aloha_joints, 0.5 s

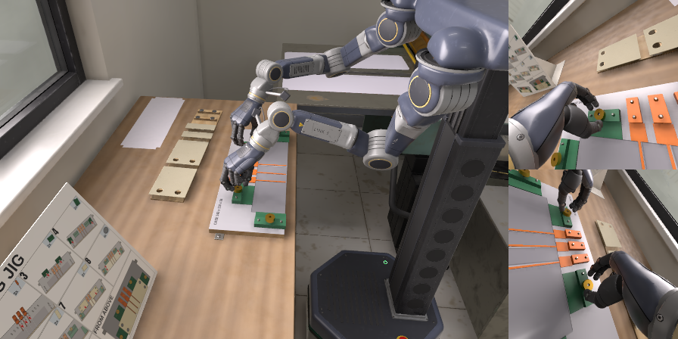R joints 47 52 -83 88 59 -59 -12, 519 -112 879, -1 -1 -100, 68 73 -1, 27, tips 15 26 124, 24 68 125, 6 68 125, -10 41 64, -22 40 58. L joints -67 33 64 93 -45 -72 24, 518 115 878, 0 -1 -100, -90 -44 0, 27, tips 14 -26 124, 23 -67 125, 7 -68 125, -10 -39 64, -22 -40 57. Torso joints 619. Base. Camera 397 978 1578, 7 -80 -60, -100 -9 1
[-1.166, 0.580, 1.115, 1.628, -0.785, -1.264, 0.411, 0.28, 0.014, -0.026, 0.124, 0.023, -0.067, 0.125, 0.007, -0.068, 0.125, -0.010, -0.039, 0.064, -0.022, -0.040, 0.057, 0.824, 0.906, -1.449, 1.543, 1.022, -1.025, -0.204, 0.28, 0.015, 0.026, 0.124, 0.024, 0.068, 0.125, 0.006, 0.068, 0.125, -0.010, 0.041, 0.064, -0.022, 0.040, 0.058, 0.619, 0.000, 0.000, 0.000]

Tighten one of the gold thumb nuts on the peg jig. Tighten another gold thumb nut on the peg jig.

[-0.959, 0.934, 1.075, 1.087, -1.434, -1.644, 1.560, 0.27, 0.015, -0.026, 0.124, 0.023, -0.067, 0.125, 0.007, -0.067, 0.126, -0.010, -0.040, 0.066, -0.022, -0.039, 0.058, 0.580, 1.061, -1.329, 1.092, 1.624, -1.343, -1.317, 0.27, 0.015, 0.026, 0.124, 0.024, 0.068, 0.125, 0.006, 0.067, 0.125, -0.010, 0.040, 0.066, -0.021, 0.039, 0.059, 0.620, 0.000, 0.000, 0.000]
